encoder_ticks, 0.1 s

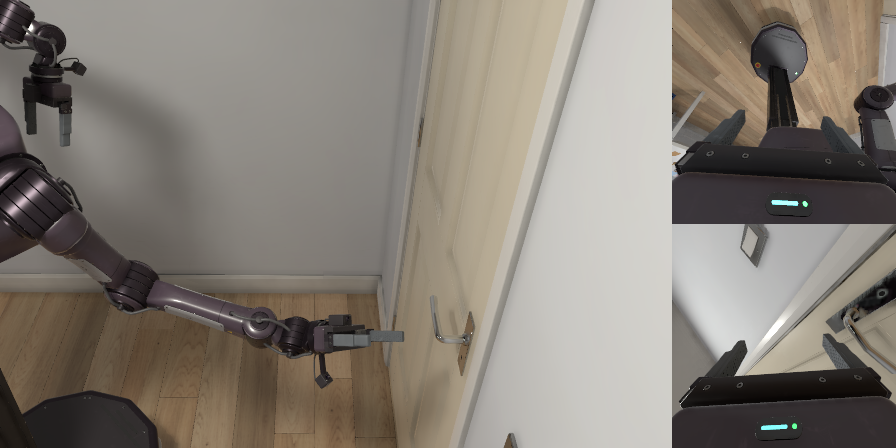R joints 24 1 65 73 -2 35 117, 435 -731 1060, 26 -85 46, 83 -5 -55, 110. L joints 154 47 -115 136 -59 64 -162, 252 109 1205, -32 -17 -93, 17 -98 12, 110. Torso joints 790. Camera -226 -1191 1996, 58 51 -64, 69 -73 4
2316,2056,2792,2878,2022,2449,3382,110,3796,2586,735,3596,1373,2772,201,110,790

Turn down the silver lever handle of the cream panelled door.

2215,2121,2736,2871,1949,2396,3358,110,3796,2585,735,3596,1373,2772,200,110,790
